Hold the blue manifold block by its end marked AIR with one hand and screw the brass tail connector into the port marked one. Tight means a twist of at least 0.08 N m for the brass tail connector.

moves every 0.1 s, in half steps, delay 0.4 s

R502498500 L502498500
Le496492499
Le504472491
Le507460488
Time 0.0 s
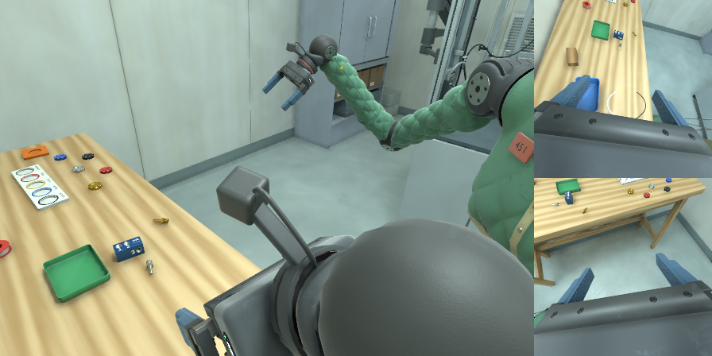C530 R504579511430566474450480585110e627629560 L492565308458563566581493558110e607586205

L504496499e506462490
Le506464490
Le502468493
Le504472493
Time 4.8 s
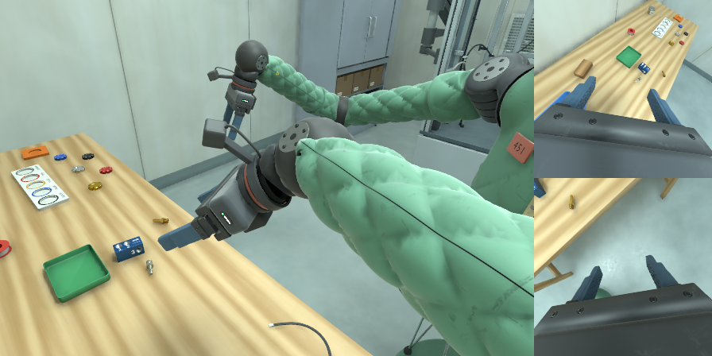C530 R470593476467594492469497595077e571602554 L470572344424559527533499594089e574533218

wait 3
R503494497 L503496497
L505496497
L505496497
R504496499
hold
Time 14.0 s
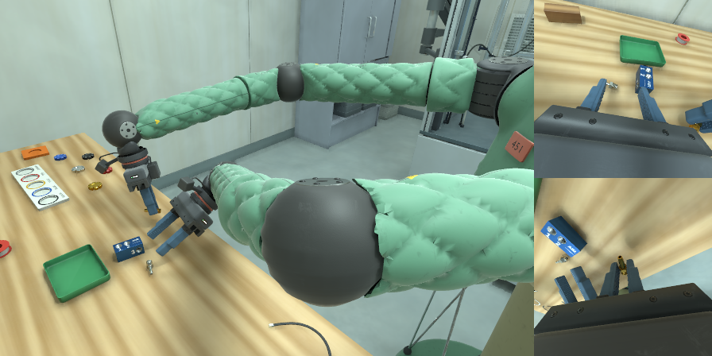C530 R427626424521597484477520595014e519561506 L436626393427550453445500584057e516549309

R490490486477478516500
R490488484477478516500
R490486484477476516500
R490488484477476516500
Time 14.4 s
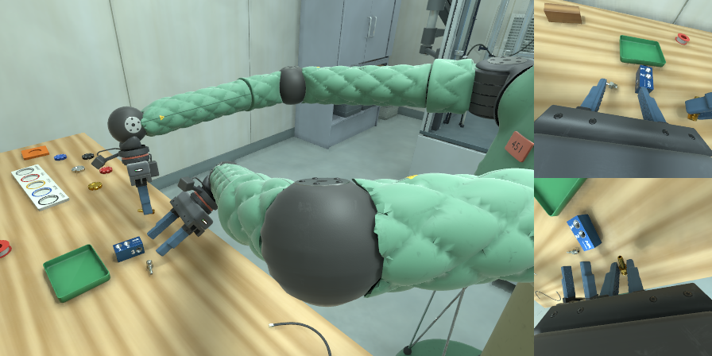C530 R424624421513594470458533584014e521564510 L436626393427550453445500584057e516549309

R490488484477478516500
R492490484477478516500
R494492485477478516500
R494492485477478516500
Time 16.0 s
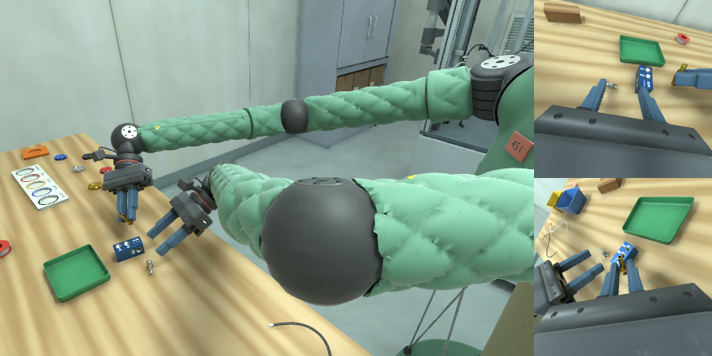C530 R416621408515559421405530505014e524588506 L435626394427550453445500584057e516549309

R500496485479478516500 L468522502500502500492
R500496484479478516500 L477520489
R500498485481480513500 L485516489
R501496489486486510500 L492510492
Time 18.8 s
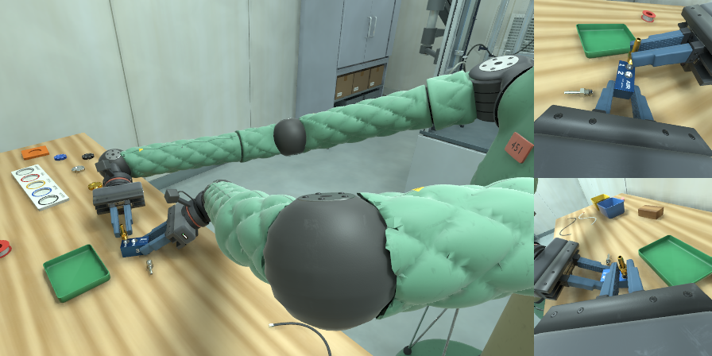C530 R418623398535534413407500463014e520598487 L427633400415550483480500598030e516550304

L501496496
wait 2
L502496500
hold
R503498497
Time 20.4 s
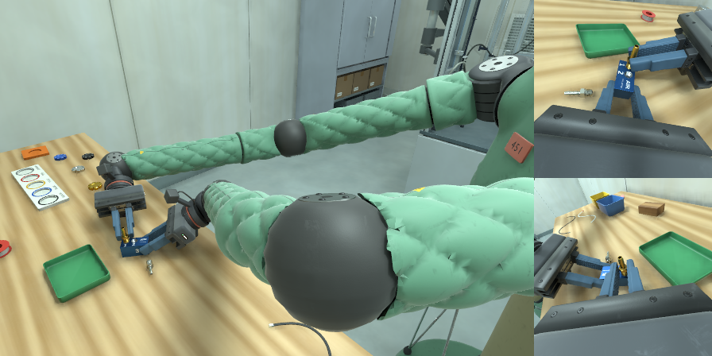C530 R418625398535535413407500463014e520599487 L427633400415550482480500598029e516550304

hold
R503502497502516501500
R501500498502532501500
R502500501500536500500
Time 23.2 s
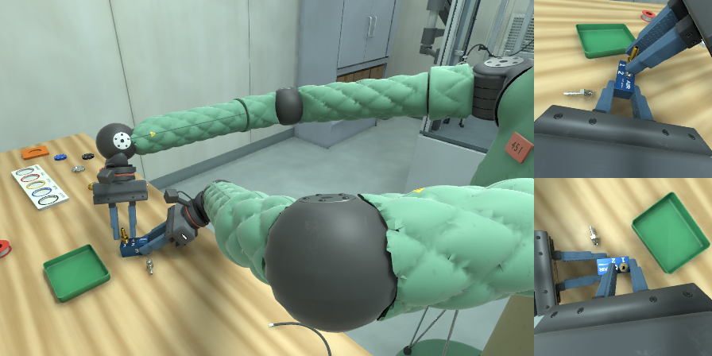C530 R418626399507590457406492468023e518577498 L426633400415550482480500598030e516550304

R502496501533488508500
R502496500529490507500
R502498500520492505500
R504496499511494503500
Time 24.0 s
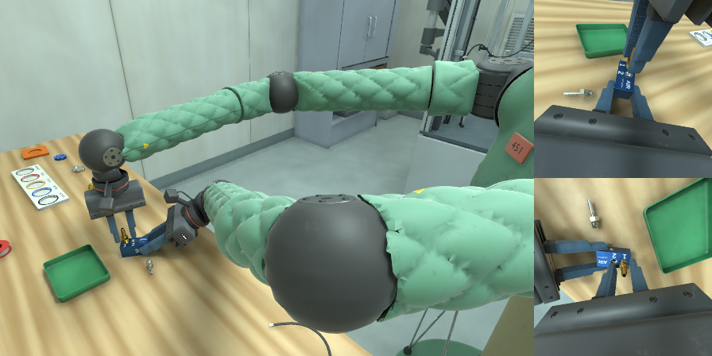C530 R418626399500600499414500450023e512563486 L426633400415550482480500598030e516550304

hold
hold
hold
hold
L501496498
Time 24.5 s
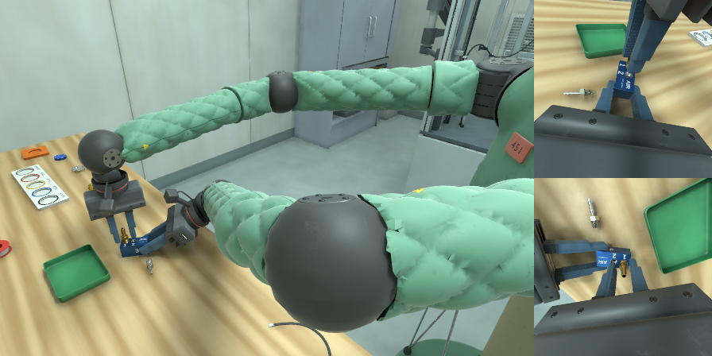C530 R418627399500600500414500449022e512563485 L426633400415550482480500598030e516550304

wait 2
R504496499500546500500
R504496499500594500500
R504498499500610500500
R504498499500610500500
R504496499500608500500e495506479
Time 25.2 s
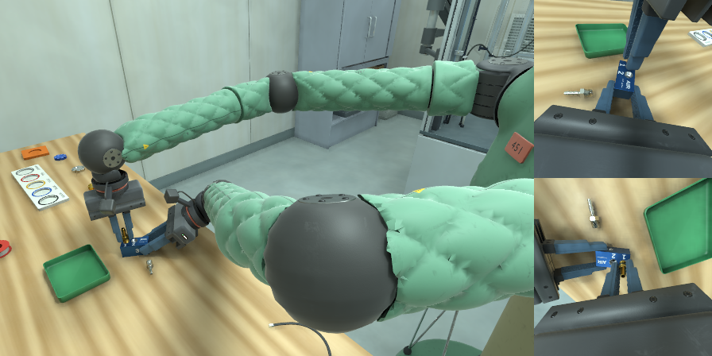C530 R418627399500600500414500449013e512563485 L426633400415550483480500598030e516550304

R504496499500612500500
R504496499500610500500
R504498499502612500500
R504498499502610500500
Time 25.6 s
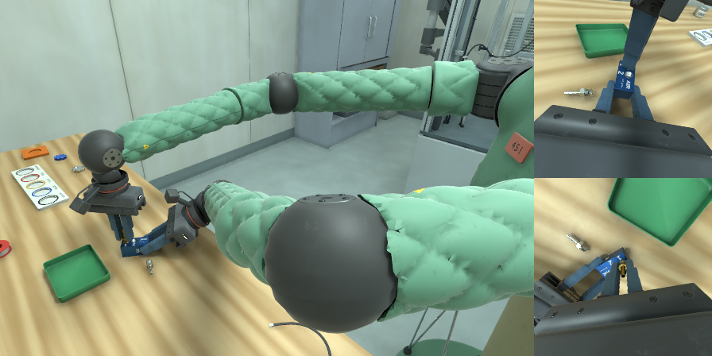C530 R418627399500600500402500522013e512564485 L427633400415550483480501598030e516550304

R506496499500608500500
R506496499500612500500 Le497508511
R504496499500610500500
R504498499500610500500
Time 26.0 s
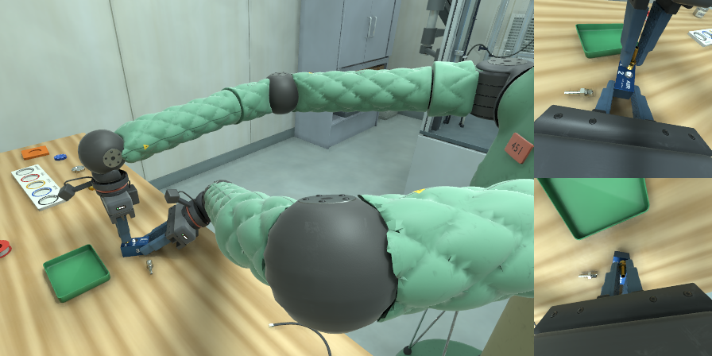C530 R418627399500600500452500588013e512564485 L427633400415550483480500598030e517550304

R506498499500610500500
R503496497500610500500
R503498497500610500500
R505498497500610500500
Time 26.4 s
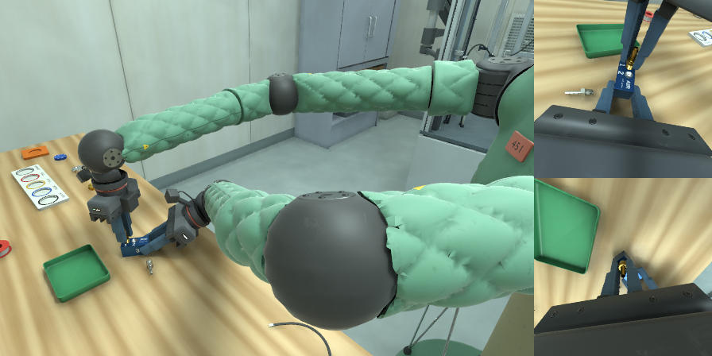C530 R418626399500600500533500594013e512564485 L427633400415550482480500598030e516549304

R505496497500610500500
R503496497500610500500
R503496497500602500500
R504496499500566500500
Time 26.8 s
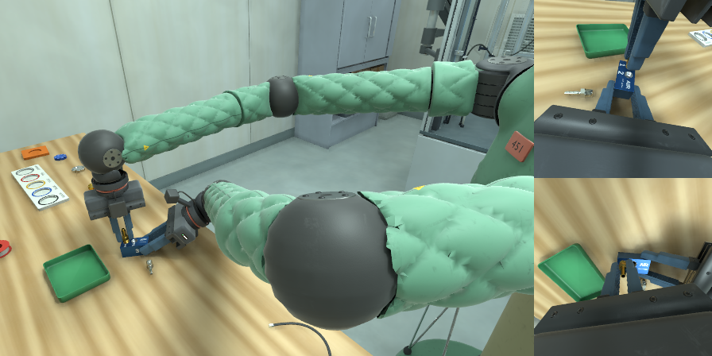C530 R418627399500600500592500539013e512566485 L427633400415550482480500598030e516549304

hold
hold
hold
R503498497500500500510
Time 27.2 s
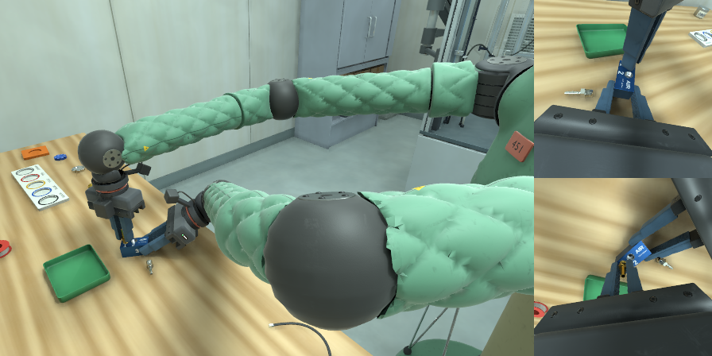C530 R418627399500600500591500460013e512568485 L426633400415550482480500598030e516549304

hold
hold
hold
hold
hold
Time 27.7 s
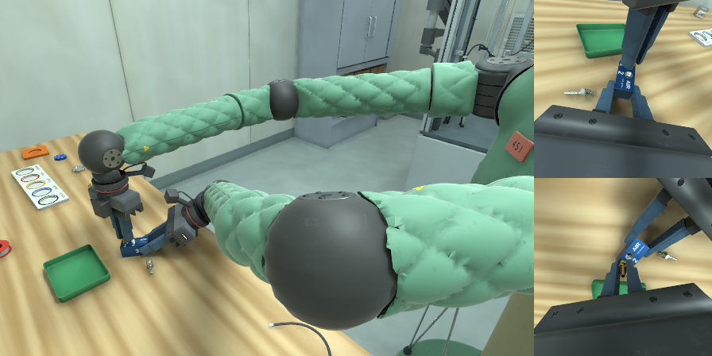C530 R418627399500600500587500451013e512568485 L426633400415550482480500598030e516549304

R502494500500476500500
R502494500500430500500
R503496497500402500500
R503496497500392500500
R501496498500390500500
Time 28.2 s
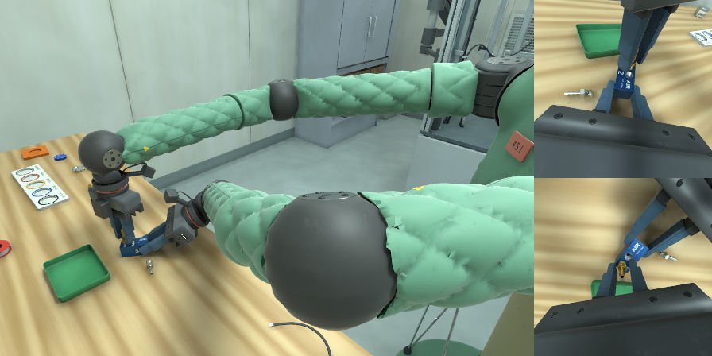C530 R418627399500600500588500453023e512568485 L426633400415550482480500598030e516549304

R502496500500392500500
R504496499500390500500
R502496500500390500500
R501496498500392500500
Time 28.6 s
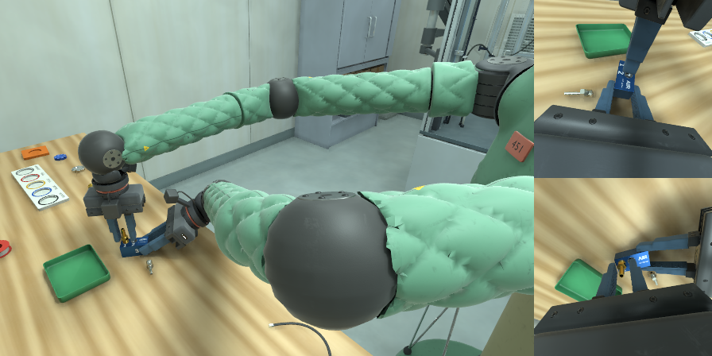C530 R418627399500600500597500525023e512567485 L426633400415550482480500598030e516549304

R503496497500392500500
R504496499500392500500
R502496500500392500500
R501496498500390500500
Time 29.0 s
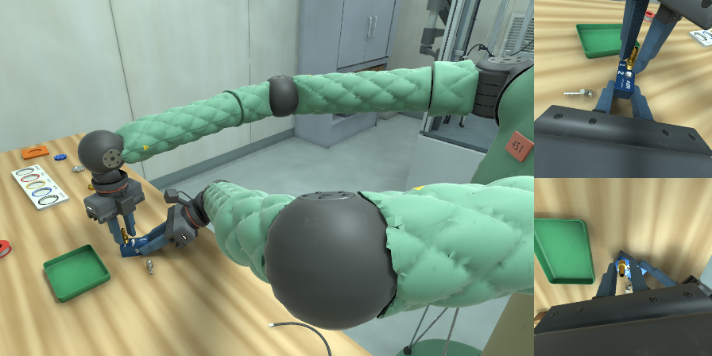C530 R418627399500600500546499589023e512566485 L426633400415550482480500598030e516549304

R501496498500392500500
R502496500500390500500
R504496499500390500500
R504496499500390500500
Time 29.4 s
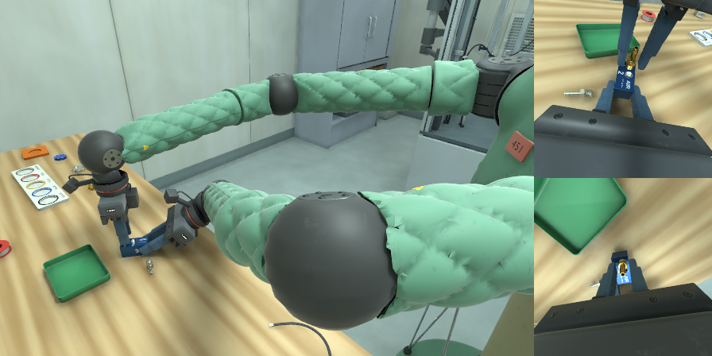C530 R418627399500600501465500594023e512564485 L426633400415550482480500598030e516549304

R502496500500390498500
R501496498500390498500
R503496497500390500500
R504498499500416500500
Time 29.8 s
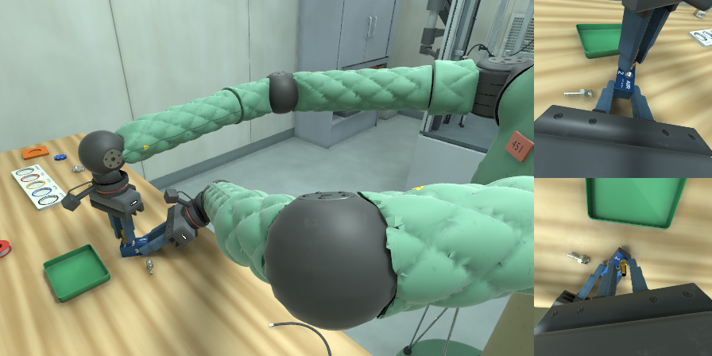C530 R418627399500600501407500537023e512563485 L426633400415550482480500598030e516549304

R502498500500462500500
hold
hold
R503496497500500500477
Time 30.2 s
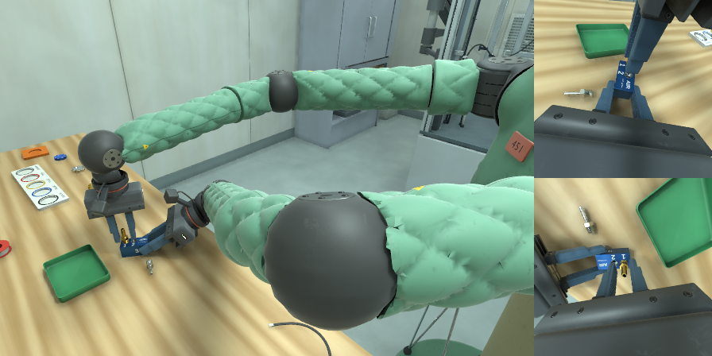C530 R418627399500600501409500458023e512562485 L426633400415550482480500598030e516549304

hold
hold
hold
R504496499500526500500
R504496499500570500500
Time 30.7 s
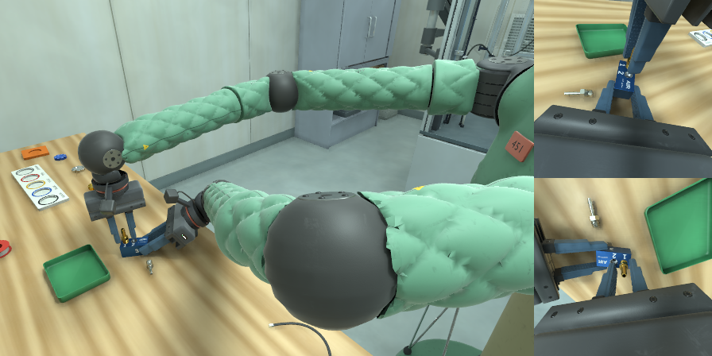C530 R418627399500600500414500449023e512562485 L426633400415550482480500598030e516549304

R504496499500600500500
R504498499500610500500
R504498499500612500500
R504496499500610500500
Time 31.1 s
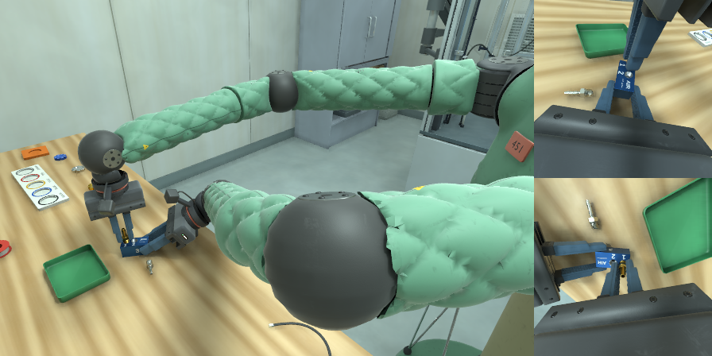C530 R418627399500600500410500456013e512562485 L427633400415550483480500598030e516549304

R504496499502610500500
R504496499502612500500
R504496499500608500500
R504496499500612500500
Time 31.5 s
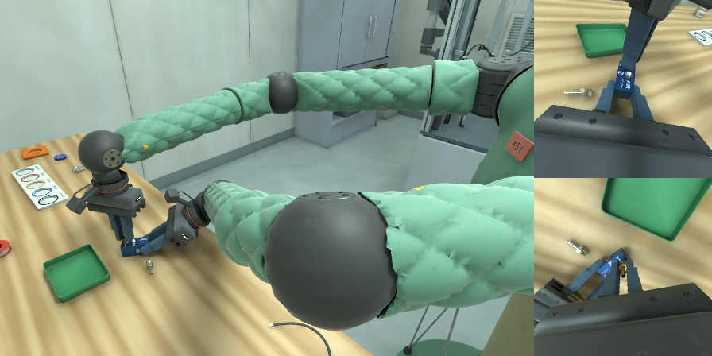C530 R418627399500600500406500533013e512564485 L427633400415550483480500598030e516549304

R504496499502612500500
R504496499502610500500
R506498499502612500500
R506498499500608500500e495508481
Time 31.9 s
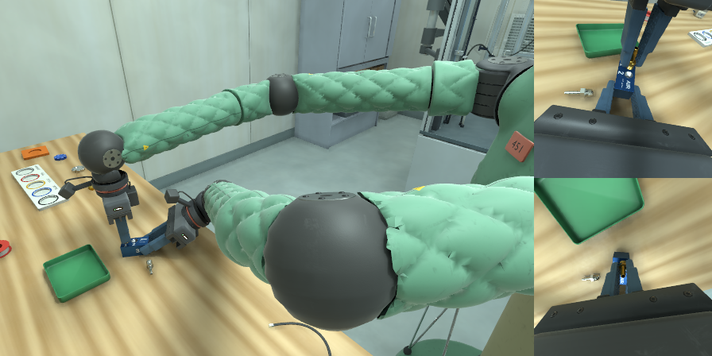C530 R418627399500600500460500592013e512565485 L427633400415550483480500598030e516549304

R504496499500612500500
R504496499500612500500
R503496497502608500500
R503498497501612498500
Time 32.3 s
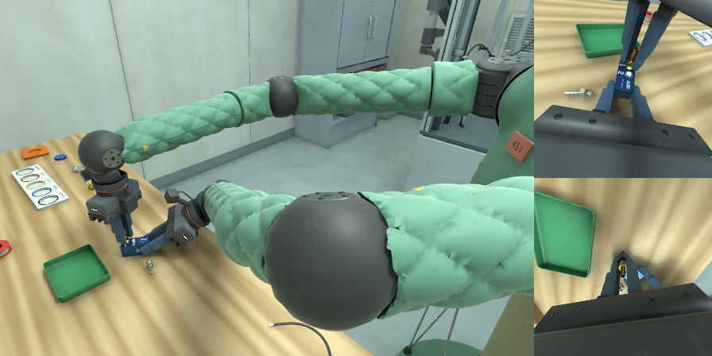C530 R418627399500600500542500591013e512566485 L427633400415550483480500598030e516549304

R503498497500608500500
R504496499500608500500
R504496499500584500500
R504496499500542500500
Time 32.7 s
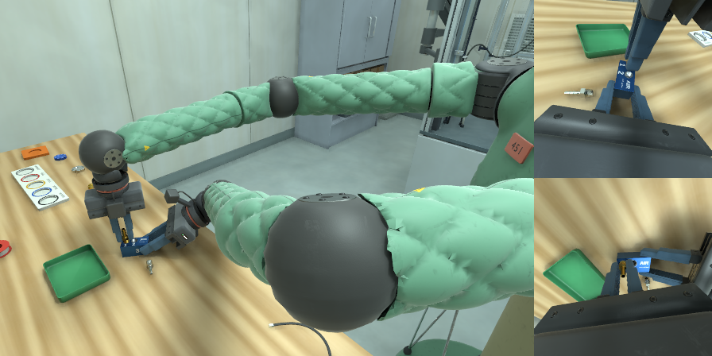C530 R418627399500600500596500528013e512567485 L427633400415550482480500598030e516550304

hold
hold
R503496497500500500510
hold
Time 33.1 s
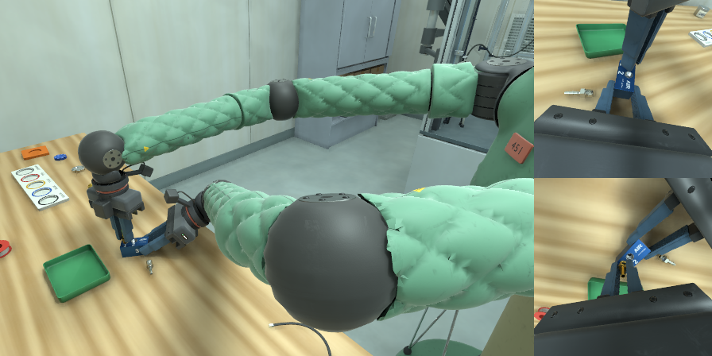C530 R418627399500600500589500454013e512568485 L426633400415550482480500598030e516550304

hold
hold
R502496500500492500500
R502496500500452500500
R504496499500412500500
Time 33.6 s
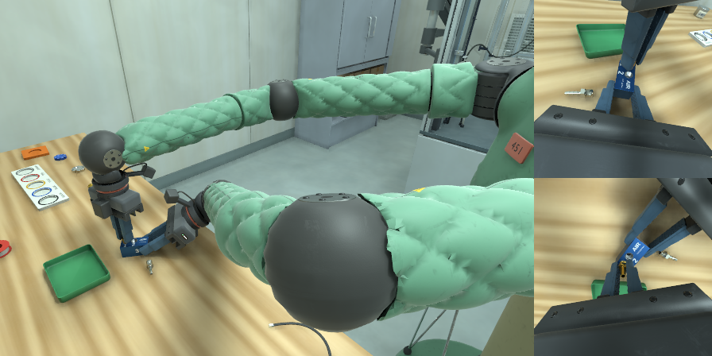C530 R418627399500600500587500450018e512568485 L426633400415550482480500598030e516549304

R504496499500396500500
R501496498500390500500
R501496498500388500500
R503496497500390500500
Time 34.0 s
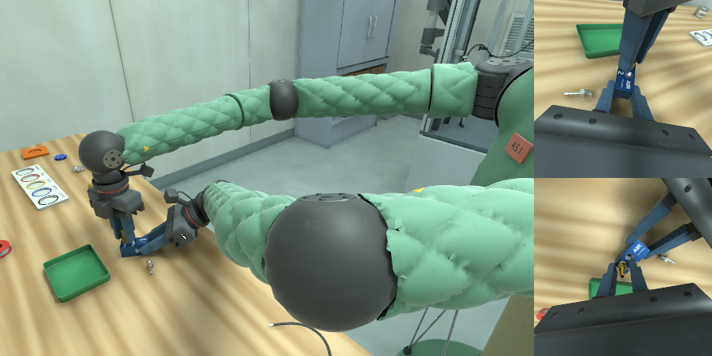C530 R418627399500600500594500465023e512568485 L426633400415550482480500598030e516550304

R504496499500392500500
R502496500500392500500
R502496500500390500500
R501496498500392502500
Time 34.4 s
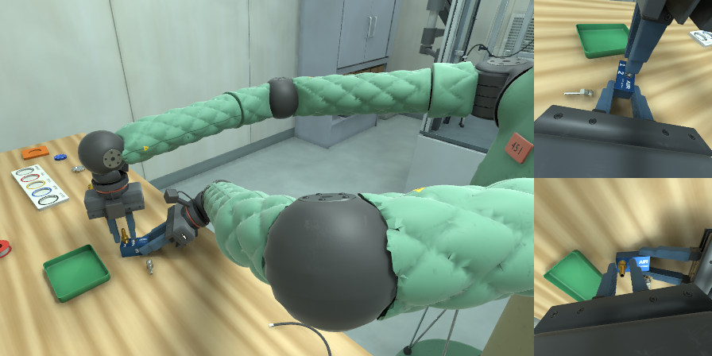C530 R418627399500600500589500545023e512567485 L426633400415550482480500598030e516550304

R501496498500390502500
R504496499500390500500
R504496499500390498500
R502496500500394500500
